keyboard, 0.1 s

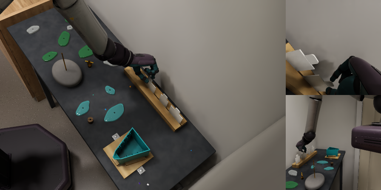R 117 878 547, 41 83 -37, 80 -13 59, 5, tips 15 32 125, 15 61 125, 6 44 74, -10 40 66, -21 39 59. Camera 1774, 9 88 47, 99 -10 0

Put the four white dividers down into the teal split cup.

> x5 thumb 0 6 0 index 1 -6 0
